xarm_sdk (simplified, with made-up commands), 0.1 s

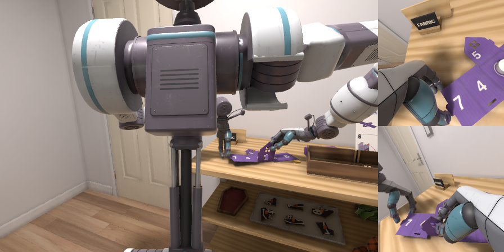R 563 -362 79, -16 76 -63, 98 20 0, 0, tips 23 53 150, 31 69 153, 5 72 153. L 583 -136 44, -45 -8 -89, -88 -15 45, 56, tips 21 -20 153, 30 -96 155, 6 -96 155. Base. Camera -515 -57 473, 96 10 -24, 9 -99 -4
right.set_servo_cartesian([562.9, -361.8, 79.2, 179.9, -50.9, 101.8])
right.set_gripper_position(0)
right.move_thumb(22.9, 53.0, 150.1)
right.move_index(31.1, 68.6, 153.1)
right.move_middle(5.4, 72.1, 153.1)
left.set_servo_cartesian([582.7, -135.8, 43.8, 153.0, -0.2, -80.2])
left.set_gripper_position(400)
left.move_thumb(21.1, -19.7, 153.4)
left.move_index(29.8, -95.9, 154.9)
left.move_middle(6.1, -96.3, 154.6)
base.move(0.0, 0.0, 0.0)

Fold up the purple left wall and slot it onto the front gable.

right.set_servo_cartesian([562.7, -361.6, 79.2, 180.0, -51.0, 101.7])
right.move_thumb(23.6, 69.0, 143.2)
right.move_index(29.7, 54.2, 147.0)
right.move_middle(5.6, 68.4, 151.7)
left.set_servo_cartesian([574.4, -142.2, 41.1, 153.0, -0.2, -80.2])
left.set_gripper_position(401)
left.move_thumb(21.3, -19.4, 153.4)
left.move_index(29.8, -96.1, 154.9)
left.move_middle(6.0, -96.1, 154.5)
base.move(-0.2, 0.0, 0.0)
